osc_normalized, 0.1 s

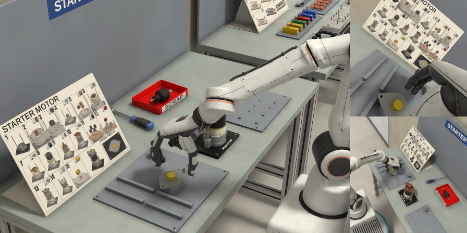R 494 199 87, 0 0 -100, 100 0 0, 90, tips 21 11 177, 34 122 178, 9 122 178, -14 57 94, -30 55 85. Base. Camera -232 1410 1109, 44 -74 -51, -86 -52 0

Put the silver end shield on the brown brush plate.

[0.019, 0.019, -0.051, 0.000, 0.000, 0.000, -0.32, 0.000, 0.000, 0.000, 0.000, 0.000, 0.000, 0.000, 0.000, 0.000, 0.000, 0.000, 0.000, 0.000, 0.000, 0.000, 0.000, 0.000, 0.000]
